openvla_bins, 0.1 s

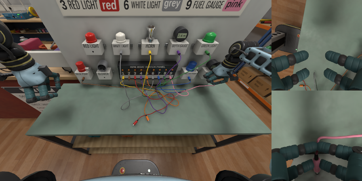R 481 -46 577, 0 64 77, -100 -1 1, 0, tips 19 -5 108, 19 7 108, -19 11 108, -19 -11 108. L -327 16 363, 0 67 74, -27 -72 64, 25, tips 19 21 109, 19 -21 109, -19 -21 109, -19 21 109. Base. Head 0 48. Camera 503, 0 -67 -74

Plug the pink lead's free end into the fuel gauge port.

128 127 128 128 128 128 0 128 128 128 128 128 128 128 128 128 128 128 128 128 128 128 128 128 128 59 128 128 128 128 128 128 128 128 128 128 128 128 128 128 128 128 128
